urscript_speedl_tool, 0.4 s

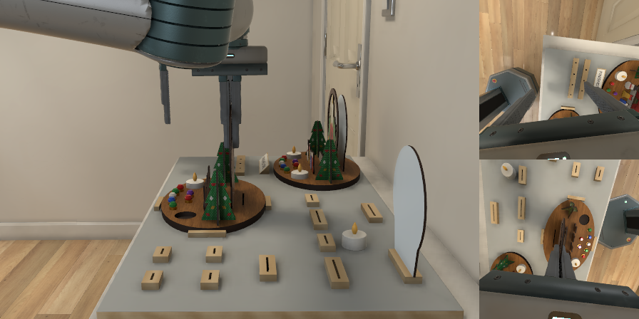R -18 206 955, 0 100 0, -100 0 2, 3. L -98 206 1226, 0 100 0, 97 0 24, 128. Camera 343, 0 24 97, 100 2 0

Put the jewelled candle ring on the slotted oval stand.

speedl(in_tool([-0.001, 0.000, -0.017, 0.00, 0.00, 0.00]), a=5) # right
rq_move(230) # right
speedl(in_tool([0.001, 0.001, 0.001, 0.00, 0.00, 0.00]), a=5) # left
rq_move(1) # left
